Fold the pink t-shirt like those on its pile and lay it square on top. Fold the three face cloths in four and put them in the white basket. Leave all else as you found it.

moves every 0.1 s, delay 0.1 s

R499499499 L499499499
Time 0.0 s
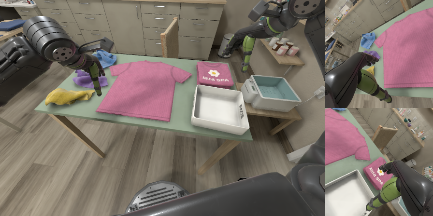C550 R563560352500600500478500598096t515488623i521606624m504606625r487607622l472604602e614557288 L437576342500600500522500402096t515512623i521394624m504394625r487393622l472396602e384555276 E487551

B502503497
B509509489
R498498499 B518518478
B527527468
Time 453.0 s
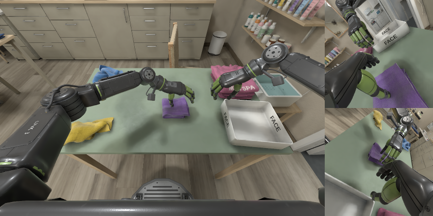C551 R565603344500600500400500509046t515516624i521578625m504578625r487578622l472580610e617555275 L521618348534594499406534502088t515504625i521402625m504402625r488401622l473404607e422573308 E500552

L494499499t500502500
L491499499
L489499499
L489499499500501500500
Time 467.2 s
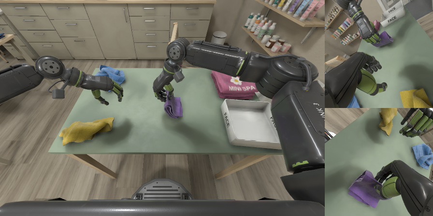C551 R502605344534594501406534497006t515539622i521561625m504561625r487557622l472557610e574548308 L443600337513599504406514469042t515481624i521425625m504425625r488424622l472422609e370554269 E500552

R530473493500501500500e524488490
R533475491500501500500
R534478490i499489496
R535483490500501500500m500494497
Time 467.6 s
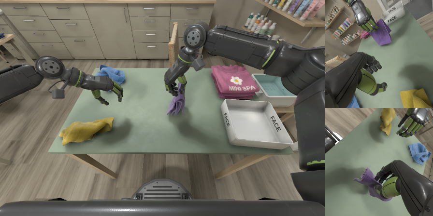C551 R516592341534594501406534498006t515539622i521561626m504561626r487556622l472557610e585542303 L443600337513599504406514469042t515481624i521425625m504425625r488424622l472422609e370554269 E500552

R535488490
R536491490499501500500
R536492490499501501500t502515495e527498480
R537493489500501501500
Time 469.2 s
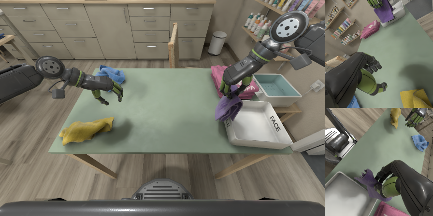C551 R564583328531595499405531502006t514540623i521561626m504561625r487556622l472556610e618543274 L443600338513599504406514469042t515481624i521425625m504425625r488424622l472422609e370554270 E500552

hold
hold
hold
hold
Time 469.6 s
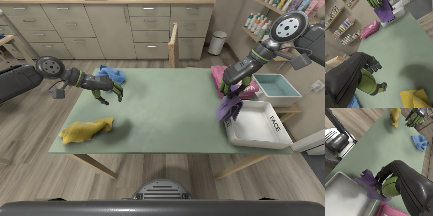C551 R564583328532595499405532502006t514540623i521561626m504561625r487556622l472556610e618543274 L443600337513599504406514469042t515481624i521425625m504425625r488424622l472422609e370554270 E500552

hold
hold
hold
hold
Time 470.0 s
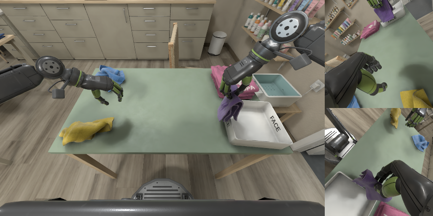C551 R564583328532595499405532502006t514540623i521561626m504561626r487556622l472556610e618543274 L443600337513599504406514469042t515481624i521425625m504425625r488424622l472422609e370554270 E500552

hold
hold
hold
hold
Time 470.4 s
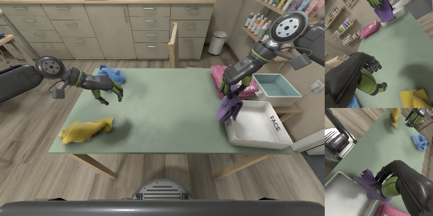C551 R564583328532595499405532502006t514540623i521561626m504561626r487556622l472556610e618543274 L443600337513599504406514469042t515481624i521425625m504425625r488424622l472422609e370554270 E500552

hold
hold
hold
hold
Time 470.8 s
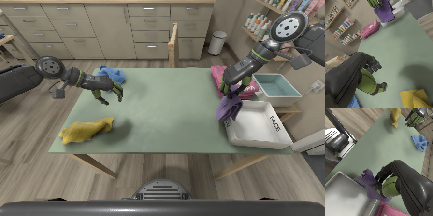C551 R564583328532595499405532502006t514540623i521561626m504561626r487556622l472556610e618543274 L443600337513599504406514469042t515481624i521425625m504425625r488424622l472422609e370554270 E500552

hold
hold
hold
hold
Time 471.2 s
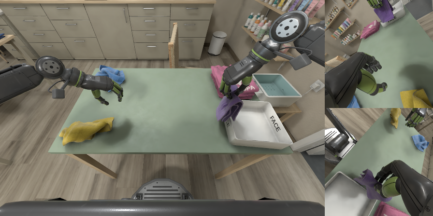C551 R564583328532595499405532502006t514540623i521561626m504561626r487556622l472556610e618543274 L443600337513599504406514469042t515481624i521425625m504425625r488424622l472422609e370554270 E500552

hold
hold
hold
R503497498
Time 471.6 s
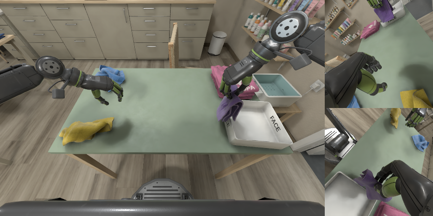C551 R564583328532595499405532502006t514540623i521561626m504561626r487556622l472556610e618543274 L443600337513599504406514469042t515481624i521425625m504425625r488424622l472422609e370554270 E500552

R507494498500501499500
R511492498500502497500
R514490498500502496500
R519490497500502495500
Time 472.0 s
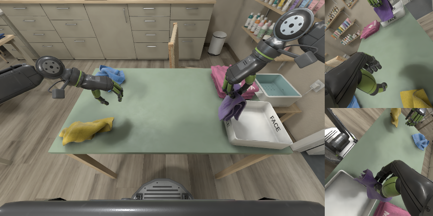C551 R567581328533594499406533503006t514540623i521561626m504561625r487556622l472556610e618543273 L443600337513599504406514469042t515481624i521425625m504425625r488424622l472422609e370554270 E500552

R523492497500502494500
R525495497500502493500
R525498498500501493500
R526500497499501493500
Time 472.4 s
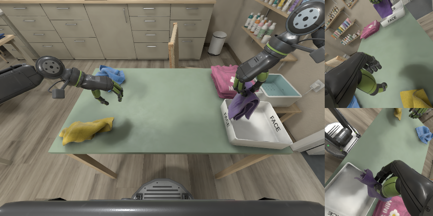C551 R575578327540592498409540506006t514539623i521561625m504561625r487556622l472556610e620542270 L443600338513599504406514469042t515481624i521425625m504425625r488424622l472422609e370554270 E500552

R527501497499501493500
R527501497500501493500
R527501497500501493500
R526502497499501492500
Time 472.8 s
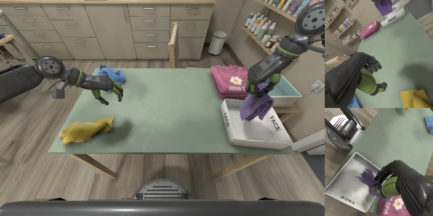C551 R588579326550586496414551507006t514539623i521560625m504561625r487556622l472556610e621542267 L443600338513599504406514469042t515481624i521425625m504425625r488424622l472422609e370554270 E500552

R525503498499501492500t503516494e503498493
R526505498500501493500
R527507498500501493500
R527512497499501493500
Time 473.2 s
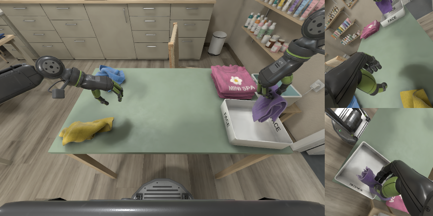C551 R600580325559580494420560508006t514539623i521560625m504560625r487556622l472556610e623542264 L443600338513599504406514469042t515481624i521425625m504425625r488424622l472422609e370554270 E500552

R524516497499501493500m500494498
R517518498500501494500
R508520499500500494500
R501522499500500496500
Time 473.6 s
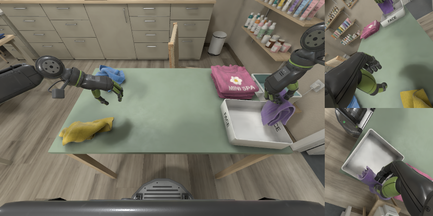C551 R611587325567574492426567509006t514539623i521560625m504560625r487556622l472556610e624545261 L443600338513599504406514469042t515481624i521425625m504425625r488424622l472422609e370554270 E500552

R495524499500500498500i499489497m500494498r500498499
R486521499500500499500
R479517500
R478515500501500503500m500493497l501499500
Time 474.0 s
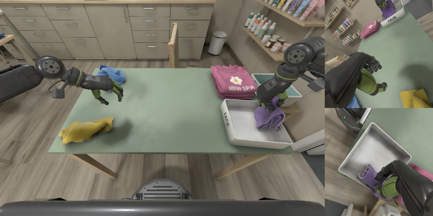C551 R610596325570571492429570508006t513538623i521560625m504560625r487555622l472556610e624547262 L443600338513599504406514469042t515481624i521425625m504425625r488424622l472422609e370554270 E500552

R479515499501500506500t504517493i500489496
R483513498501500507500m501493498
R487511499501500506500
R491509499501500505500
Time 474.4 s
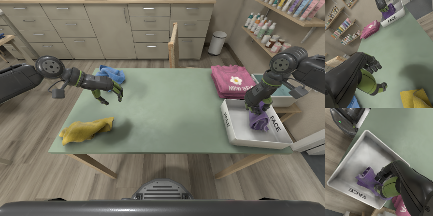C551 R600604325565576493425565509006t514538623i521559626m504560625r487555622l473555610e623549264 L443600338513599504406514469042t515481624i521425625m504425625r488424622l472422609e370554270 E500552

R494506500
R497503499500500502500e499498500
hold
hold
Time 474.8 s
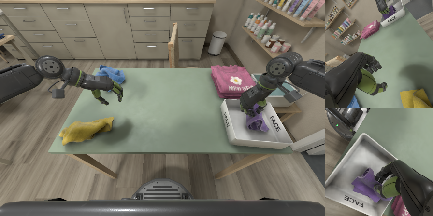C551 R597608325561579493422561509006t514538623i522559626m504559626r487555622l473555610e623550264 L443600338513599504406514469042t515481624i521425625m504425625r488424622l472422609e370554270 E500552

L500499499
R500499499
R497502500501500504500
R494505500501500509500
R492508500501500512500m500493497
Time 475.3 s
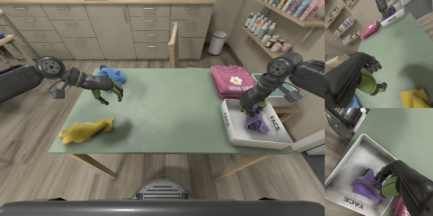C551 R596608325559581493420559510006t514538623i522559626m504560626r487555622l473555610e623550264 L443600338513599504406514469042t515481624i521425625m504425625r488424622l472422609e370554270 E500552

R490511500502500515500t503517494
R491512500502500516500
R493512499502500516500
R494511499502500516500r501498500
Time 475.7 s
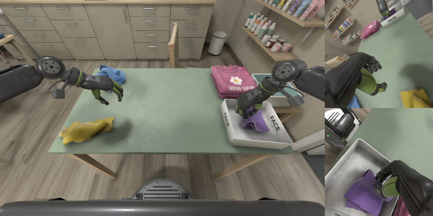C551 R592613326543590495411544510005t514539623i522560626m504560626r487555622l473555610e624552261 L443600338513599504406514469042t515481624i521425625m504425625r488424622l472422609e370554270 E500552

R495511499502500515500
R496510499502500513500
R497508499502500511500
hold
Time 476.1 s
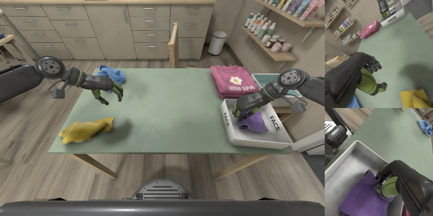C551 R589618326522598498403522511005t514540623i522560626m504560626r488554622l473555610e626554257 L443600338513599504406514469042t515481624i521425625m504425625r488424622l472422609e370554270 E500552

R500500499500500502500
hold
hold
hold
